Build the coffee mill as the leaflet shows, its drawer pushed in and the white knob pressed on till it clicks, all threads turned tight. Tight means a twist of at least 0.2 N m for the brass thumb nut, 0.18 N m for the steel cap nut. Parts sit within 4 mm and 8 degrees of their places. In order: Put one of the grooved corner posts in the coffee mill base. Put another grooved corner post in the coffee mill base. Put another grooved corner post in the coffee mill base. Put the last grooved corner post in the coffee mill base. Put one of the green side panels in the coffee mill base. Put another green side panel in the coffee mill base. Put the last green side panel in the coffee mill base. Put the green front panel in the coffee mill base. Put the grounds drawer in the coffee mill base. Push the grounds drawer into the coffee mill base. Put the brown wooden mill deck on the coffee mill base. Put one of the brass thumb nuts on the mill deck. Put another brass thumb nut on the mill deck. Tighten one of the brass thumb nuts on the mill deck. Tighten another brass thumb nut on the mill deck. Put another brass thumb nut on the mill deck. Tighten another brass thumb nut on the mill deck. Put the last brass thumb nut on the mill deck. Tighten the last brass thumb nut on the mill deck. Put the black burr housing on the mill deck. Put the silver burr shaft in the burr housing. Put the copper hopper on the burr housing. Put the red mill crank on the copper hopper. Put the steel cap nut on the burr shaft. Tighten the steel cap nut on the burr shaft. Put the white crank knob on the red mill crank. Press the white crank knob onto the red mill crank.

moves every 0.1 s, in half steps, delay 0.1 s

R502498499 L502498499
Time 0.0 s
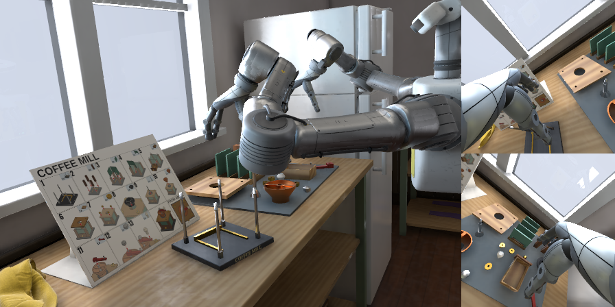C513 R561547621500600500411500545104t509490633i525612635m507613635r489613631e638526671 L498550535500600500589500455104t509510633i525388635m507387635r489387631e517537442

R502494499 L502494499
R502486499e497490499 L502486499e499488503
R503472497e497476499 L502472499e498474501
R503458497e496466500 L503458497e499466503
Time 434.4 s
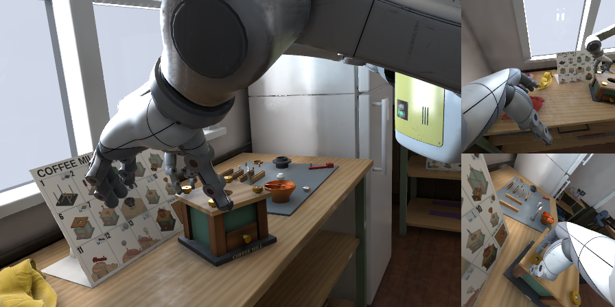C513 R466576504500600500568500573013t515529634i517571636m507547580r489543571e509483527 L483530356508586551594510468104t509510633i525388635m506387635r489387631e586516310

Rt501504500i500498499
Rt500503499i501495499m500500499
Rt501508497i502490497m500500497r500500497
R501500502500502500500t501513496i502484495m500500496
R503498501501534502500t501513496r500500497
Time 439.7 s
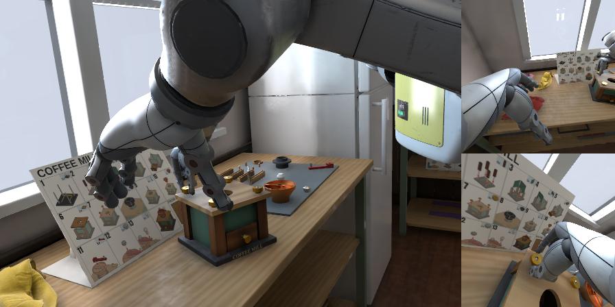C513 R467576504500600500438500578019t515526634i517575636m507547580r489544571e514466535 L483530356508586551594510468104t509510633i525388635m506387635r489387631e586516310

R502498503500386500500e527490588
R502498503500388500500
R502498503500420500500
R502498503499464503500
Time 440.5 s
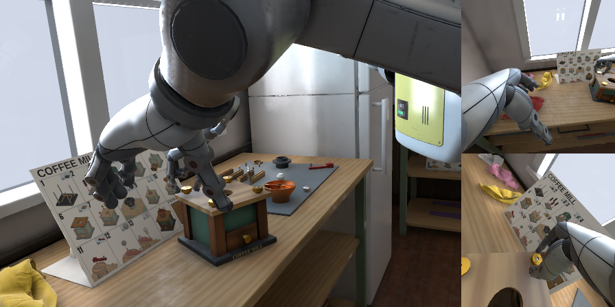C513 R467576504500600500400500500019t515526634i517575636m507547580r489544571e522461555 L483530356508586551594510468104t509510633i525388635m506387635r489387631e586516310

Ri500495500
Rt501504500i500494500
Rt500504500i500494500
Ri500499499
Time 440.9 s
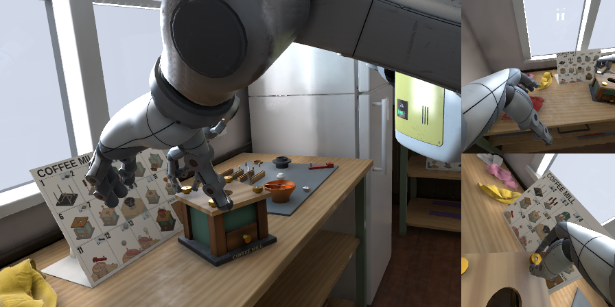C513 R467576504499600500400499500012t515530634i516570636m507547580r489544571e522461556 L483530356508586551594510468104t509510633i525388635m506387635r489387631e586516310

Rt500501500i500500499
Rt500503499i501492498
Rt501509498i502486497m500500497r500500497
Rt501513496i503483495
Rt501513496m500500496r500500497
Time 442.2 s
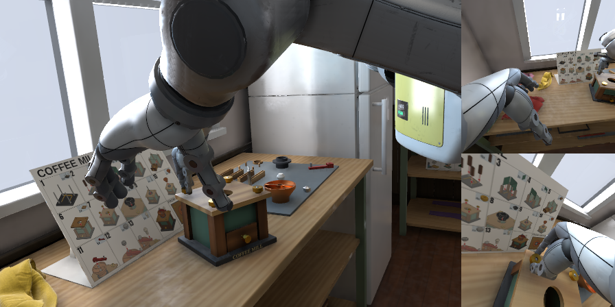C513 R466576504500600500468500595010t516532634i516568636m507548571r489545562e513470537 L483530356508586551594510468104t509510633i525388635m506387635r489387631e585516310

R502498499500616500500t501513496m500501498e481562465
R502498499498616501500t501513496r499501499
R503498498498616501500t501513497
R502498499498618501500t501512497r500501500
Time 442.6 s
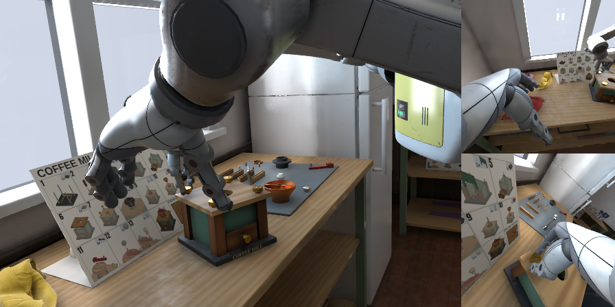C513 R467576504500600500551500586010t516532634i516568636m507549568r489546560e509482531 L483530356508586551594510468104t509510633i525388635m506387635r489387631e586516310

R502498499498618501500t501512497
R502498499498616501500t501512497
R502498499497614499500t501512496
R501498502497616499500t501512496e512528564
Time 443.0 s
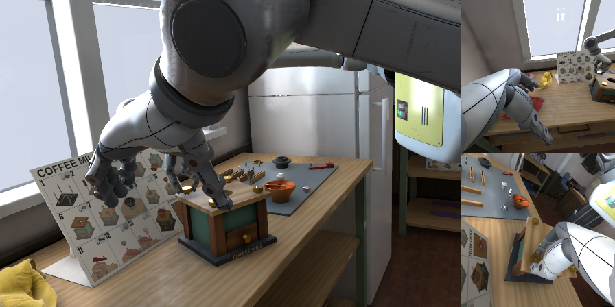C513 R467576504500600501599500516010t516532634i516568635m507549568r489547560e508495535 L483530356508586551594510468104t509510633i525388635m506387635r489387631e586516310

R501498502498616501500t501512497
R503498501498614501500t501513497
R503498501498616501500t501513497
R501498502498616501500t501514496i502486496
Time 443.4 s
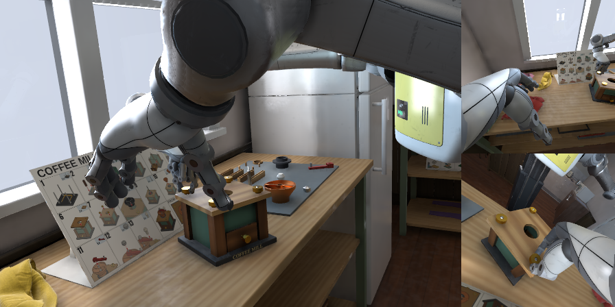C513 R467576504500600501577501436010t515531634i517567635m507549568r489547560e513498553 L483530356508586551594510468104t509510633i525388635m506387635r489387631e586516310

R502498503497616502500t501514496e554472599
R502498503498616504500t501514496i502487496
R502498503499616503500t501514496
R504498502499614503500t501514496
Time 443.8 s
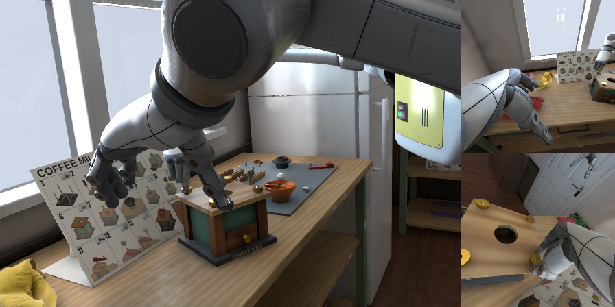C513 R466576504501600501500501400010t515531634i517567635m507549568r489547560e523491574 L483530356508586551594510468104t509510633i525388635m506387635r489387631e585517310

R503500501499610503500t501514496
R504500499499606503500t501514496
R504498502499574503500t501514496
R504496502501530504500t501515496
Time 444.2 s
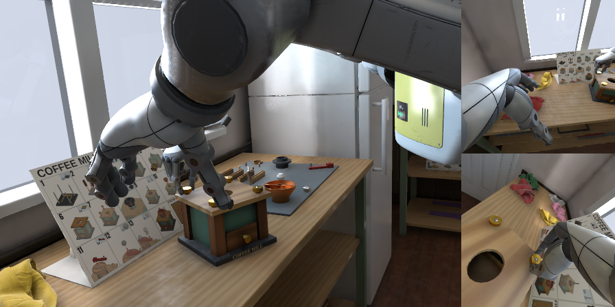C513 R466576504501600500429501430011t515531634i517567635m507549568r489547560e528473573 L483530356508586550594510468104t509510633i525388635m506387635r489387631e585517310

Rt501515496
Rt501515496
Rt501515496
Rt501514496
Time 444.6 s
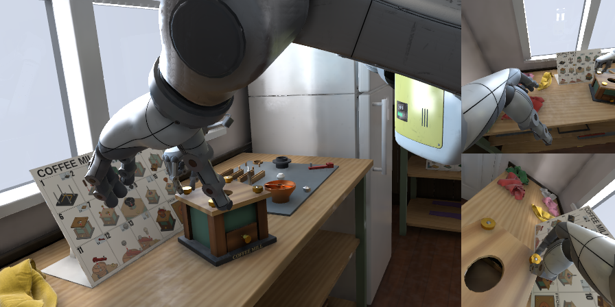C513 R466576504500600500424500434010t515531634i517567635m507549568r489547560e527467569 L483530356508586551594510468104t509510633i525388635m506387635r489387631e585517310

R506498501500500500500t501514496
Rt501514496
R506496501t501514496
Rt501514496
Rt501514496
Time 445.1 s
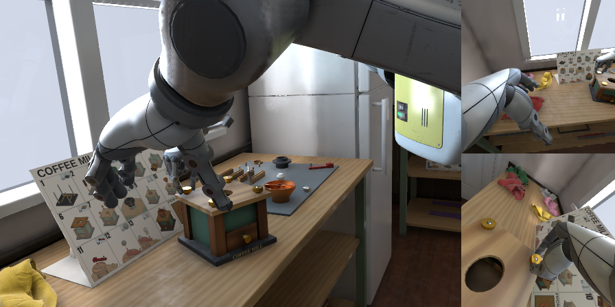C513 R466576504500600500424500434010t515531634i516567635m507549568r489547560e527467569 L483530356508586551594510468104t509510633i525388635m506387635r489387631e585517310

Rt501514496
Rt501509498i502491498
R506498501t500502500i500498500
R506500501502494499500t500499500i499500500
R506500501502484499500i500500499
R504500499500470500500t500499499i500500499
R502502503500442500500t500499500
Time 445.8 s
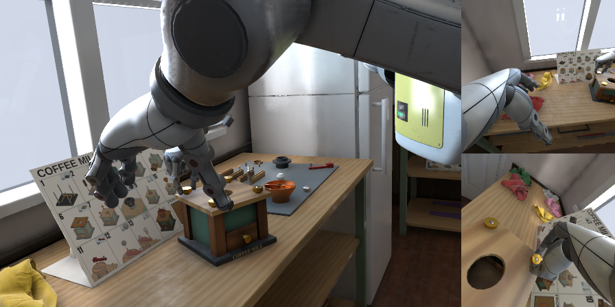C513 R467576504500600501428500430013t515530634i516570636m507549568r489547560e528468570 L483530356508586551594510468104t509510633i525388635m506387635r489387631e585517310

R502500506499416498500t499496500i500503500
R500498507499398498500t499495500i500504500
R501498502497388499500t499497500e466578474
R502498499497384499500t500499500i500503500m500499503r500499503
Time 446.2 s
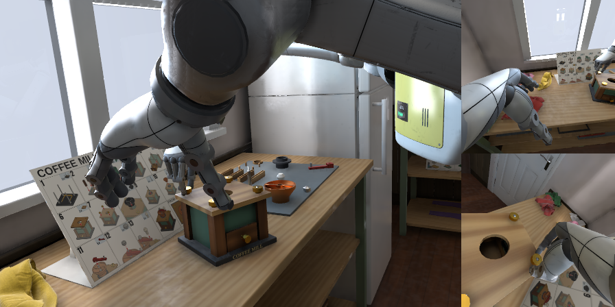C513 R467576504500600501477501403018t515526634i516572635m507549568r489547560e528487579 L483530356508586550594510468104t509510633i525388635m506387635r489387631e585517310

R502498496499382498500t500501500m500499506r500497506
R503500498502382499500m500500506r500497507
R502498499502382499500m499500507r500498507
R502496499502382499500m499500502
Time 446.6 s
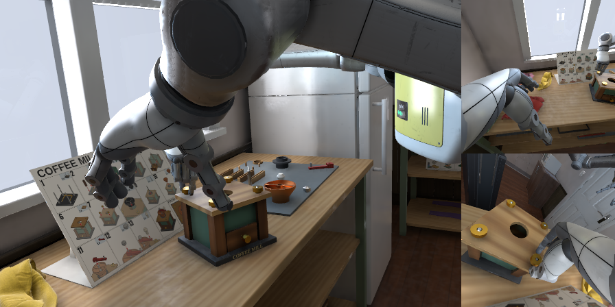C513 R467576504499600500559500419019t515526634i516575635m507548573r489544566e517497564 L483530356508586550594510468104t509510633i525388635m506387635r489387631e585516310

R503496498502382499500m500500502r500500503
R504496499503384501500m500500502
R503496501504382499500e480482405
R503498501504382499500m500500502
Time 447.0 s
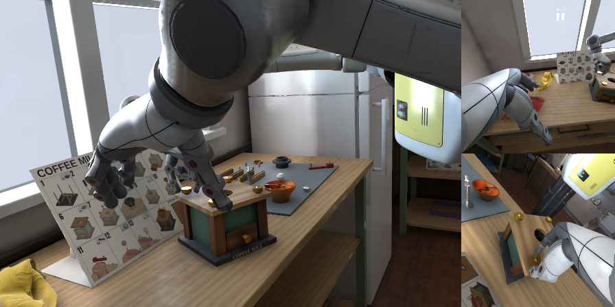C513 R467576504499600498600501492019t515526634i516575635m507547577r489543571e510499543 L483530356508586551594510468104t509510633i525388635m506387635r489387631e586516310

R503498501503382501500m500500502
R503498501503382501500e499446455
R502496503503382501500
R502496503503382501500
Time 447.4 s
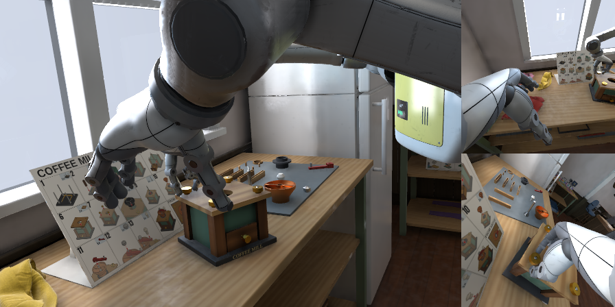C513 R467577504500600499570501571019t515526634i516575635m507547579r489543571e508489532 L483530356508586551594510468104t509510633i525388635m506387635r489387631e586516310

R502496503501382502500
R501496502501384502500
R501496502501384502500
R501498502500384500500
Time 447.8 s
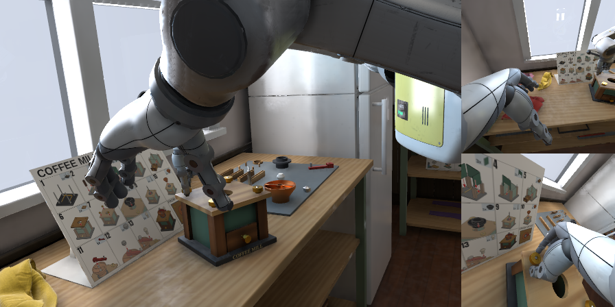C513 R467576504500600500491500600019t515526634i516575635m507547580r489543571e511476534 L483530356508586551594510468104t509510633i525388635m506387635r489387631e586516310

R502498503500384500500e525456548
R502498503500384500500
R504498502500384500500
R504498502498386501500e534482576
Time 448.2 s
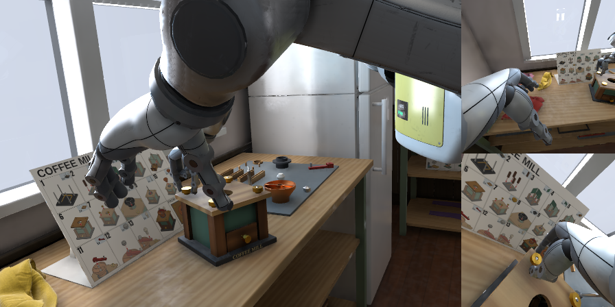C513 R467576504501600501418500557019t515526634i516575635m507547580r489543571e517466545 L483530356508586551594510468104t509510633i525388635m506387635r489387631e585516310

R504498502498400501500
R502498503498442501500
R502498503497480499500
R501498502
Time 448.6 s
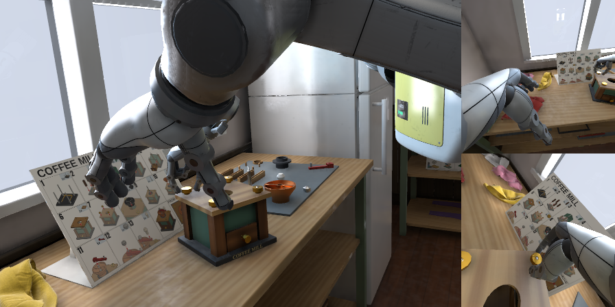C513 R467576504500600501400500492019t515526634i516575635m507547580r489543571e523463558 L483530356508586551594510468104t509510633i525388635m506387635r489387631e585516310

hold
Rt500501500i500498500
Rt501504500i500496500
Ri500496500
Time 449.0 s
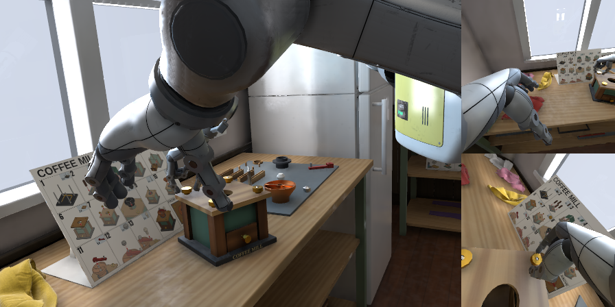C513 R467576504500600500400500491019t515526634i516575635m507547580r489543571e523463559 L483530356508586551594510468104t509510633i525388635m506387635r489387631e585516310

Rt501503500i500495500
Rt501503500i500495500
Ri499500500
Rt501503501i500501500
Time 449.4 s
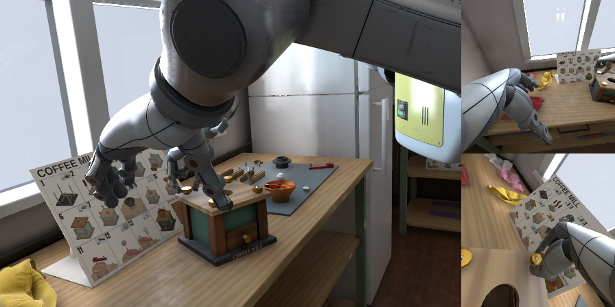C513 R467576504500600500400500491012t515531634i516571636m507547580r489543571e523463559 L483530356508586551594510468104t509510633i525388635m506387635r489387631e585516310

hold
Rt500499500i500498500
Rt500504498i501492498m500500499
Rt501510497i502487497m500500496r500500497
Rt501514496i502485495
R504498502500514500500t501513497i502486496m500500497r500500497
R501498502500556500500t501513496i502486496m500500497r500500497
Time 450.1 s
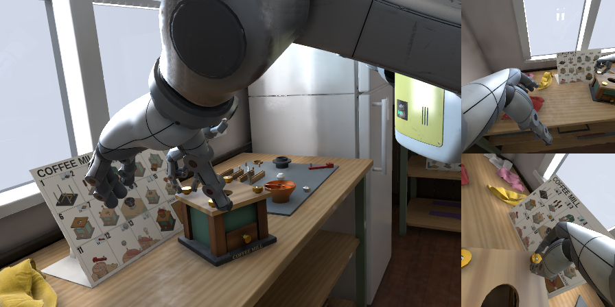C513 R467576504500600500400500491009t516533634i517570635m507548577r489543569e523463559 L483530356508586551594510468104t509510633i525388635m506387635r489387631e585516310

R501498502500594500500t501513496m500500497r500500497e468516437
R501498502501610502500t501513496m500500497r500500497
R503498501501614502500t501513496m500500497r500501497
R503498501501614502500t501514496m500500497r500501497
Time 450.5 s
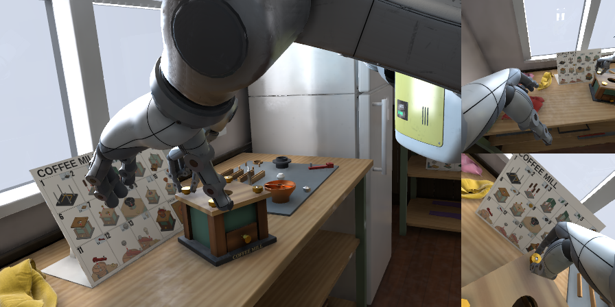C513 R467576504500600499412500547009t516533634i517569635m507548573r489543565e518466549 L483530356508586551594510468104t509510633i525388635m506387635r489387631e586516310

R503498501502614499500t501514496m500500497r500501497e469546432
R504498502502614499500t501513496m500500497r500501498
R503498501500612500500t501513496m500501498
R503498501500612500500t501514496m500501498r500502499
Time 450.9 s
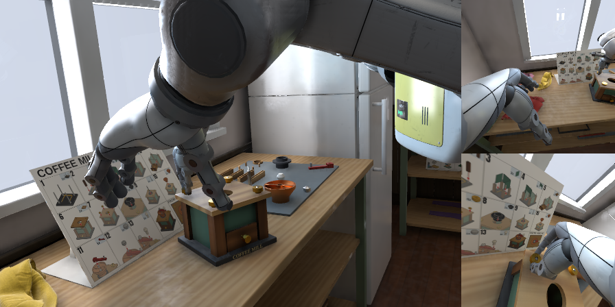C513 R467576504500600500478500597009t516533634i517569635m507548569r489545561e512474536 L483530356508586550594510468104t509510633i525388635m506387635r489387631e586516310

R504498502500612500500t501513496
R504498502500612500500
R503498501498610501500e492558496
R503498501498610501500
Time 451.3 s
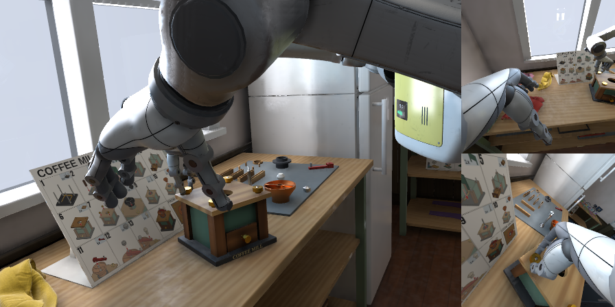C513 R466576504500600501558500581010t516533634i517569635m507549567r489547560e509487532 L483530356508586551594510468104t509510633i525388635m506387635r489387631e586516310

R504498499498610501500
R504498502498612501500
R504498502498612501500
R504498502498612501500
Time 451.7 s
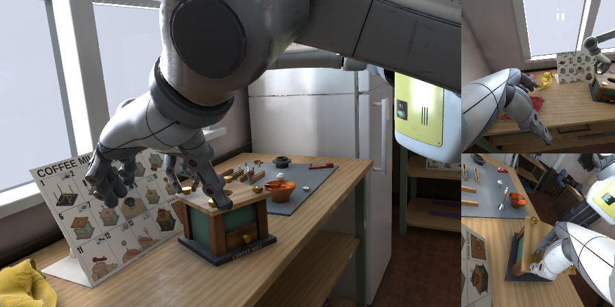C513 R466576504500600501599500511010t516533634i517569635m507549567r489547560e509497538 L483530356508586551594510468104t509510633i525388635m506387635r489387631e586516310

R504498502498612501500
R504498502498612501500e533496596 Le492506503
R504498502498612501500
R504498502498612501500
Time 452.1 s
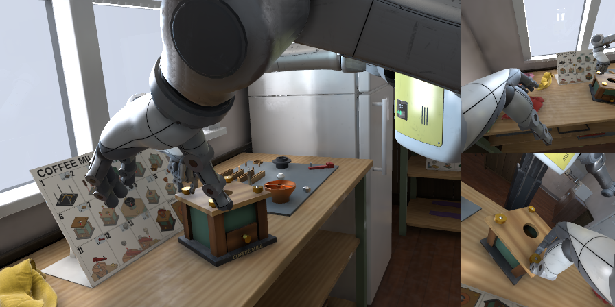C513 R466576504500600501575501434010t516532634i517568635m507549567r489547560e514499557 L483530356508586551594510468104t509510633i525388635m506387635r489387631e586516310

R504498502497612502500
R504498502498612504500
R504498502499612503500
R504498502499612503500e526422517
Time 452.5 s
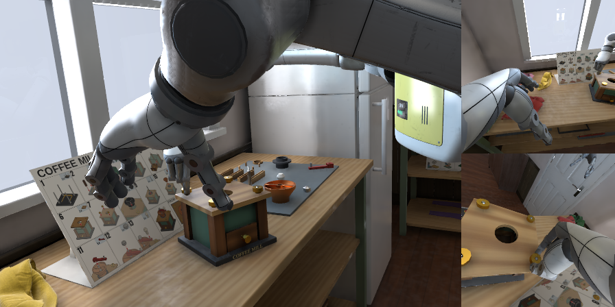C513 R466576504501600501501501400010t516532634i517568635m507549567r489547560e525493577 L483530356508586551594510468104t509510633i525388635m506387635r489387631e586517310

R504498499498598504500
R506496501498556504500
R504496502499518503500
hold
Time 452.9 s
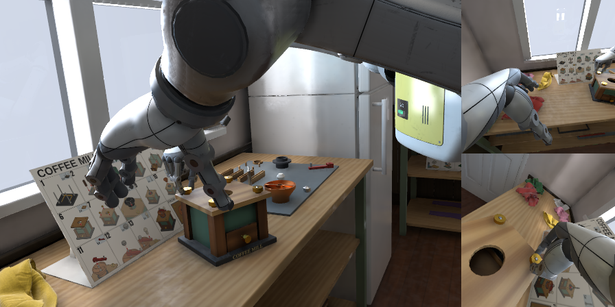C513 R466576504501600499439500421010t516532634i517568635m507549567r489547560e529477577 L483530356508586551594510468104t509510633i525388635m506387635r489387631e585517310

hold
R504498499t502510498i501492498
R503500501501496502500t500502500i500498500
R504500502501486502500t500499500i500501500
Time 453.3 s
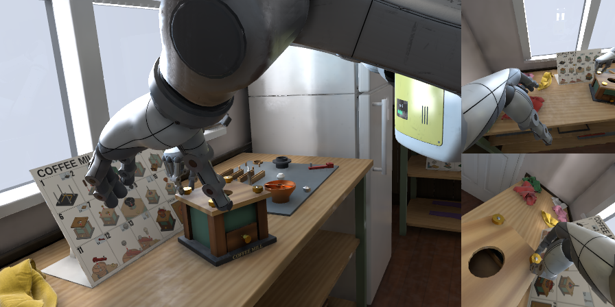C513 R466576504500600500438500422010t516532634i517568635m507549567r489547560e529476577 L483530356508586551594510468104t509510633i525388635m506387635r489387631e585516310

R504500502500472500500
R503500501502444499500t500499500i500501500
R501500502502416499500
R501500502499400498500t499497500i500503500
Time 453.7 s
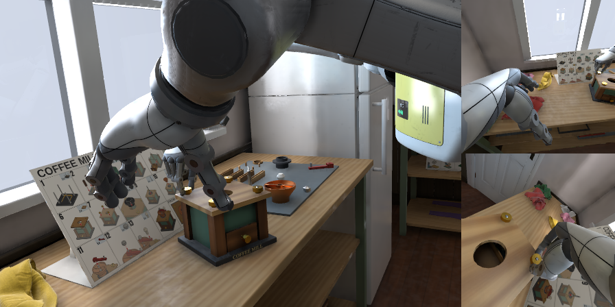C513 R467576504500600501458501409013t515530634i517571636m507549567r489547560e529484580 L483530356508586551594510468104t509510633i525388635m506387635r489387631e585517310

R501500502497398499500t500497499
R503498501499398498500t500498500i500503500m500499502r500499502
R504496499502398499500t500499500m500499506r500498505
R503498498502398499500m500499506r500499506e445520400
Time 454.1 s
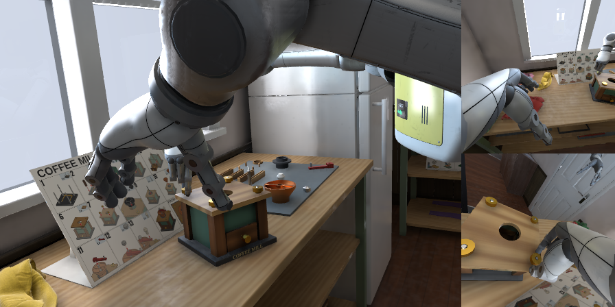C513 R466577504499600500531500405018t515527634i517573636m507548568r489547561e522497572 L483530356508586550594510468104t509510633i525388635m506387635r489387631e585516310

R502498499502398499500m500500507r500499506
R502496499502398499500i499501500m500500506r500499505
R503496501503398501500m500500506r500498504
R504498502503398501500m500500502r500499503
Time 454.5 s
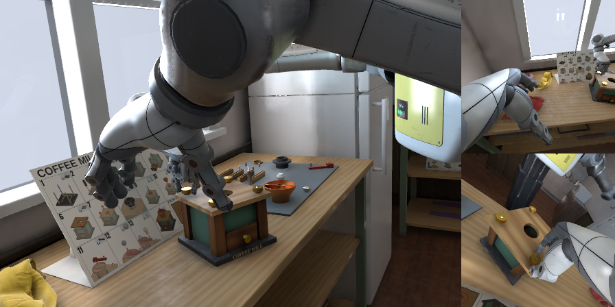C513 R467576504500600499588500452018t515527634i517575636m507547576r489544568e512500553 L483530356508586551594510468104t509510633i525388635m506387635r489387631e586516310

R503498501504404499500m500500502
R501498502504438499500
R501496502
hold
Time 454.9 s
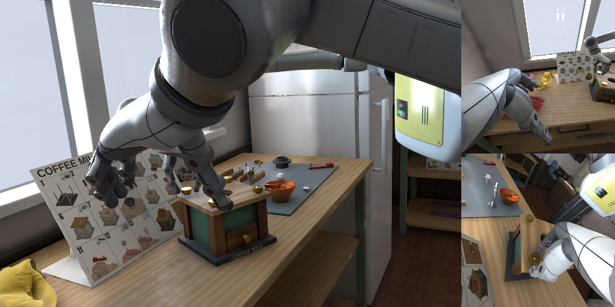C513 R467577504500600499599500513018t515527634i516575636m507547580r489543571e509499539 L483530356508586551594510468104t509510633i525388635m506387635r489387631e586516310

hold
hold
hold
Rt500502501i500495500
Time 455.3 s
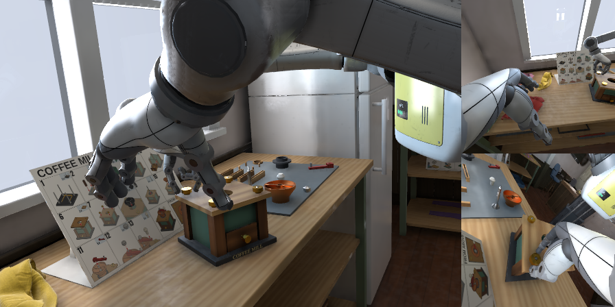C513 R466576504500600500599500514018t515527634i516575636m507547580r489543571e509498538 L483530356508586550594510468104t509510633i525388635m506387635r489387631e586516310

Rt500504501i500494500
Rt501505500i501494500
Rt501506500i501494500
Rt501506500i500498500
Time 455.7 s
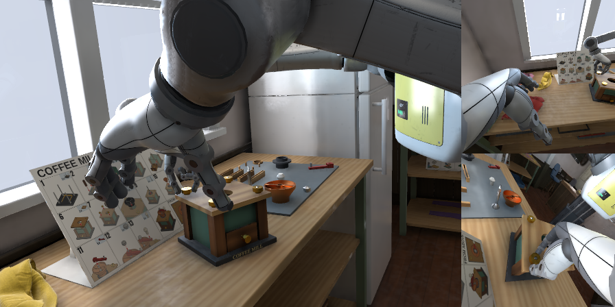C513 R466576504500600500599500514012t515530635i516571636m507547580r489543571e509498538 L483530356508586551594510468104t509510633i525388635m506387635r489387631e586516310

Rt500503499i500496499
Rt501508497i501490497m500500498r500500498
Rt501513496i502485495m500500496r500500497
R502498503500524500500t501514496i502484495r500500497
R502498506498566501500t501514496m500500497r500500497
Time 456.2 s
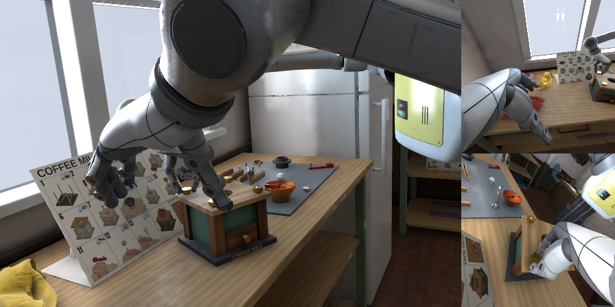C513 R467576504500600501599500512009t516532634i516568635m507547577r489544569e509498538 L483530356508586551594510468104t509510633i525388635m506387635r489387631e586516310

R502498506498596501500t501514496m500500497r500500497e516512564
R503498508498606501500t501514496m500500497r500500497
R502498506498608501500t501514496m500500497r500501497
R502498506498608501500t501514496m500500497r500501497
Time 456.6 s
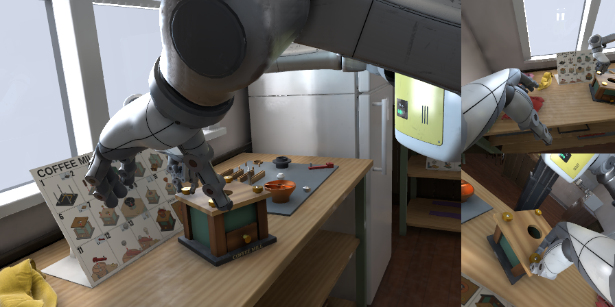C513 R466577504500600501585501447009t516532634i516568635m507547574r489544565e512500551 L483530356508586551594510468104t509510633i525388635m506387635r489387631e586516310

R502500506498610501500t501514496m500500497r500501497
R503498505498610501500t501513496m500500497r500501497
R503498505497608502500t500513496m500500497e549470578
R503500505497608502500t500513496m499501498r500501499
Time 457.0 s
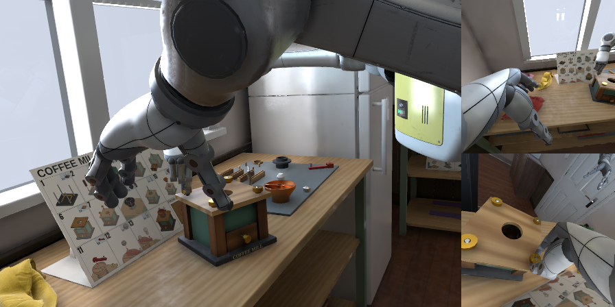C513 R466576504500600502521502402009t516532634i516568635m508548570r489545561e521497571 L483530356508586551594510468104t509510633i525388635m506387635r489387631e586516310

R503498505498606501500t500514496m499501498r500501499
R505498504498602501500t500514496
R504500502498590501500t500513496
R504498502499572503500t500513496
